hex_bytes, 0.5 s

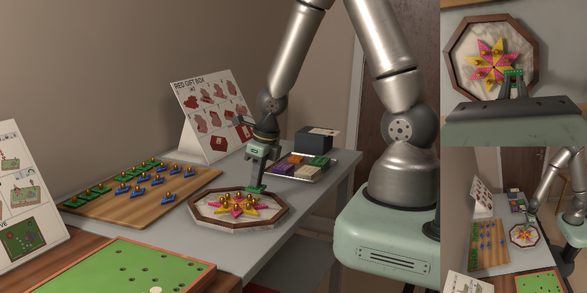R 100 453 1223, -14 98 13, 48 -5 88, 12. Camera 526, 0 28 96, 100 -1 0

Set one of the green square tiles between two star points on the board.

6B882F83E7EA7EB7FAFFF
